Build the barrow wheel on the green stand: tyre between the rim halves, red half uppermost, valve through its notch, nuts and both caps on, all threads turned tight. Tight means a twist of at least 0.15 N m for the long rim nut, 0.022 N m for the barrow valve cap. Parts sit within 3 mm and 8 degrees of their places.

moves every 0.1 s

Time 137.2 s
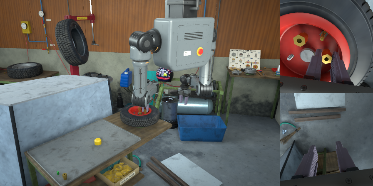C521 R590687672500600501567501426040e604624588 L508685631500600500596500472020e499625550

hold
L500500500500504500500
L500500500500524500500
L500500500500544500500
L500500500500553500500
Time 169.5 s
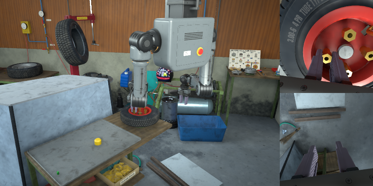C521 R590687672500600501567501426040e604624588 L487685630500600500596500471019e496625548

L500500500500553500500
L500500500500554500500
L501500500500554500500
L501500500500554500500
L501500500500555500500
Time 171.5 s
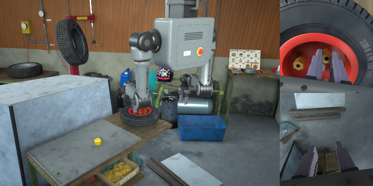C521 R590686672500600501567501426040e604624588 L487685630500600500477500597019e501625546

L499499499500554501500
L499499499500554501500
L499499499500555501500
L499499499500554501500e499499505
L499499500500554501500e501500499
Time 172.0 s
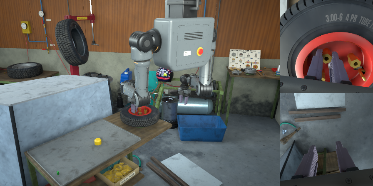C521 R590687672500600501567501426040e604624588 L487685630500600500573500569019e500625551

L499499500500555501500e501500499
L499499500500554500500e500500500
L499499500500551500500e500500499
L500499500500532500500
hold
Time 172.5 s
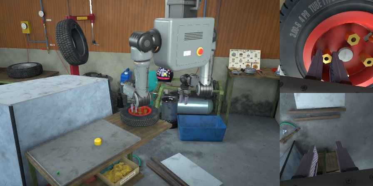C521 R590687672500600501567501426040e604624588 L487685630500600500600500496019e500625551

hold
hold
hold
L500498500
hold
hold
L500498500500500500510
L500498500500500500507
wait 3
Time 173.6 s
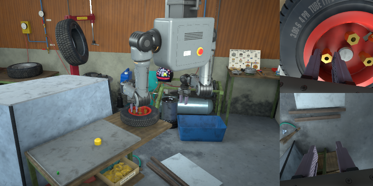C521 R590686672500600501567501426040e604624588 L487684630500600500600500496029e500625551

hold
L500497500
L500490500
L500489500500488500500
L500495500500466500500
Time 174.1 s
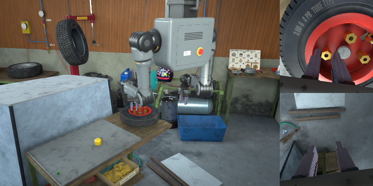C521 R590687672500600501567501426040e604624588 L487681630500600500600500503026e505624552

L500499499500451500500
L500500499500446500500
L500500500500445500500
L500500500500445500500
L500500500500446500500
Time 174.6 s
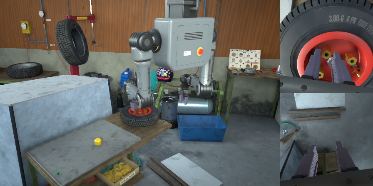C521 R590687672500600501567501426040e604624588 L487681630500600500559500580026e504625546

L500500500500446500500
L500500500500446500500
L499500500500446500500
L500500500500446500500
L500500500500446500500
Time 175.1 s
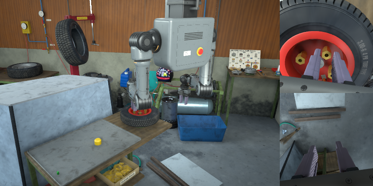C521 R590687672500600501567501426040e604624588 L487681630500600500451500587026e502625541

L500500500500446500500
L500500500500446500500
L500500500499445500500
L500500500500445500500
L500499501500446500500
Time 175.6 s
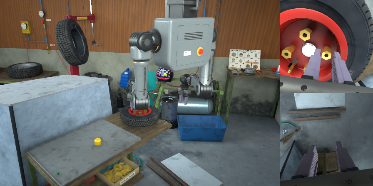C521 R590687672500600501567501426040e604624588 L487681630500600500400500501026e498625540

L500500500500446500500
L500500500500446500500
L500500500500446500500
L500500500500446500500
L500500500500446500500
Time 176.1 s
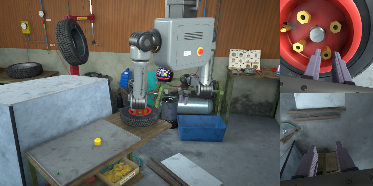C521 R590687672500600501567501426040e604624588 L487681630500600500449500414026e495625542

L500500500500446500500
L500500500500446500500
L500500500500446500500e492498514
L500500500500445500500
L500500500500445500500
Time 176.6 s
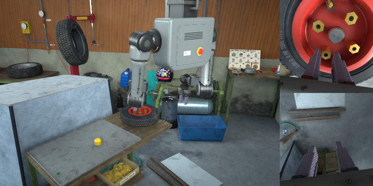C521 R590686672500600501567501426040e604624588 L487681630500600500549501413026e491624548

L500500500500446499500e497500504
L499500500500446500500e500501499
L500500499500446500500e499500500
L500503501500458500500e505500500
L500511501500480500500
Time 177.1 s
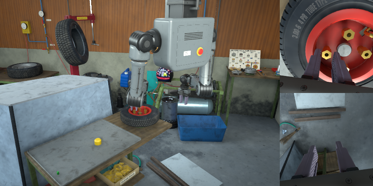C521 R590687672500600501567501426040e604624588 L487681630500600500600500491026e492624550

L500512499
L501506499
hold
hold
L500500500500500500484
hold
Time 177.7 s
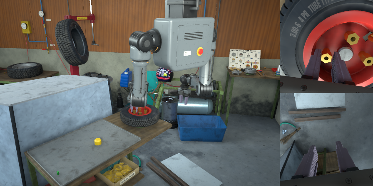C521 R590687672500600501567501426040e604624588 L487685630500600500600500495026e496625550

hold
hold
hold
hold
L500500500500513500500
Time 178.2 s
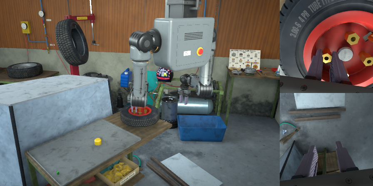C521 R590687672500600501567501426040e604624588 L487685630500600500600500493019e496625550

L500500500500535500500
L500500500500549500500
L500500500500554500500
L501500500500555500500
L501500500500555500500
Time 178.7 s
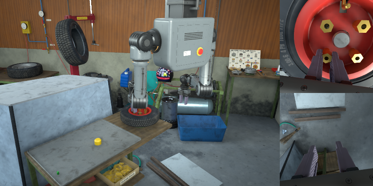C521 R590687672500600501567501426040e604624588 L486685630500600500552500415019e497625544

L501500500500554500500
L501500500500554500500
L501500500500555500500
L501500499500555500500
L501500499500554501500
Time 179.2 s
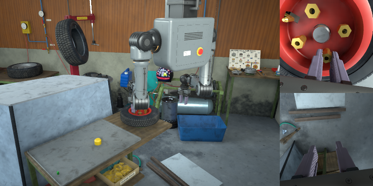C521 R590686672500600501567501426040e604624588 L486685630500600500452500412019e499625541

L501499499500554501500
L501499499500554500500
L501499499500554500500
L501499498500554500500
L500499498500554500500
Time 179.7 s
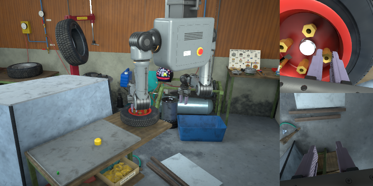C521 R590686672500600501567501426040e604624588 L487685631500600501400500497019e500625541

L500499498499555500500
L500499498499555501500
L500499498500554501500
L499499498500554500500
L499499498499554501500
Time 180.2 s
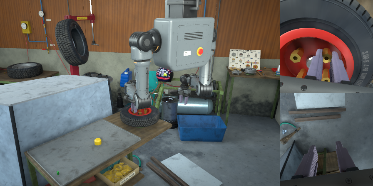C521 R590686672500600501567501426040e604624588 L487685630500600500448500586019e501625544

L499499498500554501500
L499499499500554501500
L499499499500555501500
L499499499500555501500
L499499499500554501500e499499509
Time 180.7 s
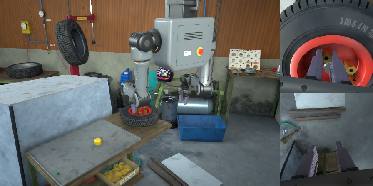C521 R590686672500600501567501426040e604624588 L487685630500600500548500588019e500625550

L499499500500554501500e500500504
L499499500500554501500e500500500
L499499500500554501500e499500499
L499499500500554501500e499499500
L500499500500542500500
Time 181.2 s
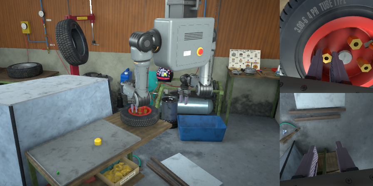C521 R590686672500600501567501426040e604624588 L487685630500600500600500506020e500625551

L500499500500521500500e501500500
hold
hold
hold
L500499500500508500500
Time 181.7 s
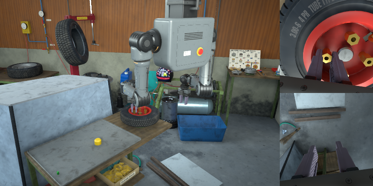C521 R590687672500600501567501426040e604624588 L487685630500600500600500495020e500625551

L500499500500513500500
L500499501500510500500
hold
hold
hold
hold
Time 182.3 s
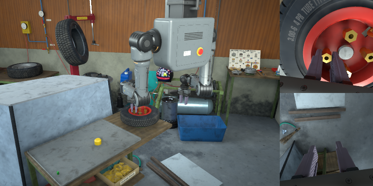C521 R590687672500600501567501426040e604624588 L487685630500600500599500484021e500625552

L500499500500507500500
L500499500500513500500e501500499
L500499500500510500500
hold
L500499500500502500500
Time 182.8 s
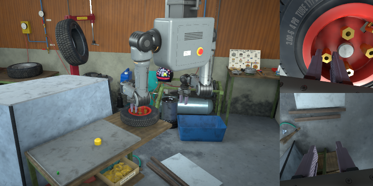C521 R590687672500600501567501426040e604624588 L487685630500600500596500473021e500625552

hold
L500499500500502500500
L500499500500507500500
L500499500500512500500
L500499501500510500500
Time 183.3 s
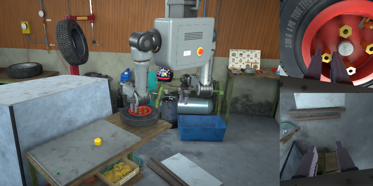C521 R590687672500600501567501426040e604624588 L487685630500600500593500462022e499624552

hold
hold
L501499500500501500510
L500499500500501500506
hold
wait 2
